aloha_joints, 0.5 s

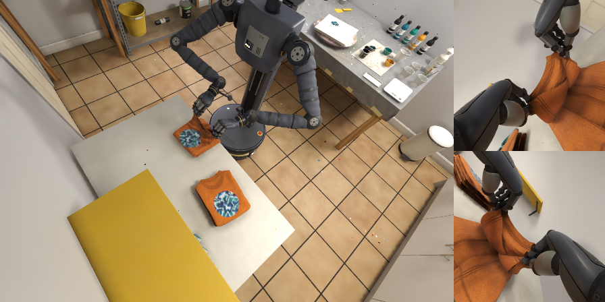R joints 58 27 -110 115 -33 -87 85, 496 -26 90, 72 -9 -69, 66 39 64, 0, tips 13 48 123, 22 47 124, 1 53 126, -13 47 122, -28 49 109. L joints 25 51 -65 116 -43 -36 73, 525 128 88, 72 -9 -69, -55 54 -64, 0, tips 15 -52 119, 22 -60 126, 2 -52 124, -12 -49 122, -28 -51 110. Torso joints 705. Base. Camera 1002 461 1040, -42 -21 -89, -65 74 13
[0.433, 0.887, -1.137, 2.022, -0.756, -0.626, 1.268, 0.00, 0.015, -0.052, 0.119, 0.022, -0.060, 0.126, 0.002, -0.052, 0.124, -0.012, -0.049, 0.122, -0.028, -0.051, 0.110, 1.010, 0.470, -1.915, 2.007, -0.575, -1.519, 1.484, 0.00, 0.013, 0.048, 0.123, 0.022, 0.047, 0.124, 0.001, 0.053, 0.126, -0.013, 0.047, 0.122, -0.028, 0.049, 0.109, 0.705, 0.000, 0.000, 0.000]

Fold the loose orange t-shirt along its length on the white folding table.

[0.711, 0.906, -1.235, 2.047, -0.246, -0.677, 1.027, 0.00, 0.020, -0.074, 0.106, 0.020, -0.035, 0.115, 0.004, -0.044, 0.120, -0.013, -0.050, 0.122, -0.028, -0.051, 0.110, 1.125, 0.521, -1.786, 2.052, -0.282, -1.402, 1.407, 0.00, 0.020, 0.081, 0.103, 0.018, 0.029, 0.115, 0.005, 0.040, 0.120, -0.013, 0.047, 0.122, -0.028, 0.049, 0.109, 0.706, 0.000, 0.000, 0.000]
